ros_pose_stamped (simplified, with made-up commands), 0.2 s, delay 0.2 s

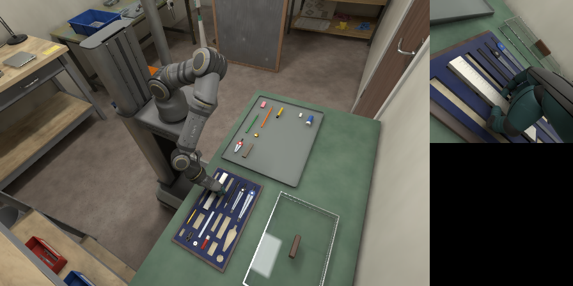R 379 -212 14, -1 2 -100, 100 0 -1, 9, tips 14 23 90, 15 52 92, 6 37 58. Base. Camera 628 -493 799, -37 49 -79, 87 49 -11
pose: {position: {x: 0.3786, y: -0.2120, z: 0.0139}, orientation: {x: -0.709, y: -0.705, z: -0.006, w: 0.010}}
gripper: {position: 0.0086}
thumb: {thumb_x: 0.0143, thumb_y: 0.0234, thumb_z: 0.0904}
index: {index_x: 0.0148, index_y: 0.0525, index_z: 0.0917}
middle: {middle_x: 0.0058, middle_y: 0.0369, middle_z: 0.0578}
base: {forward: 0.0000, left: 0.0000, turn_left: 0.000}

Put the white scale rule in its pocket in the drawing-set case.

pose: {position: {x: 0.3787, y: -0.2126, z: 0.0133}, orientation: {x: -0.709, y: -0.705, z: -0.006, w: 0.010}}
gripper: {position: 0.0126}
thumb: {thumb_x: 0.0143, thumb_y: 0.0202, thumb_z: 0.0908}
index: {index_x: 0.0146, index_y: 0.0552, index_z: 0.0921}
middle: {middle_x: 0.0057, middle_y: 0.0369, middle_z: 0.0577}
base: {forward: 0.0001, left: -0.0001, turn_left: 0.000}
